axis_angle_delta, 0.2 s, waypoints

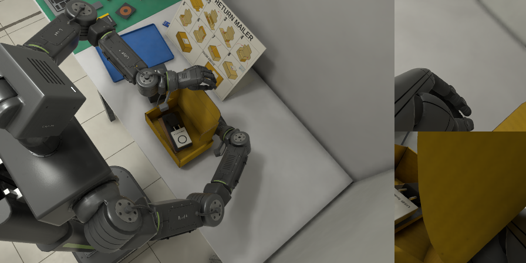R 529 -41 796, -7 38 -92, 9 92 37, 36, tips 12 15 104, 18 63 106, 3 63 105, -11 64 102, -23 66 92. L 530 -14 1071, 69 -43 -59, -53 26 -81, 2, tips 13 -33 105, 18 -47 106, 3 -46 106, -11 -47 102, -23 -49 92. Base. Camera 121 -323 1934, 30 23 -93, 79 -60 11

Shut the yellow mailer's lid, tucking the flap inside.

right position: -0.2 0.9 0.0; rotation: 0.51 -0.81 -0.29 0.2; gripper: 3.6; thumb: 0.0 0.0 0.0; index: 0.0 0.0 0.0; middle: 0.0 -0.1 0.0; ring: 0.0 0.0 0.0; little: 0.0 0.0 0.0
left position: -0.1 -0.9 -0.3; rotation: 0.48 -0.87 0.09 3.7; gripper: 0.1; thumb: 0.0 -0.1 0.0; index: 0.0 0.0 0.0; middle: 0.0 0.0 -0.1; ring: 0.0 0.0 0.0; little: 0.0 0.0 0.0
base: 0.0 0.0 0.0
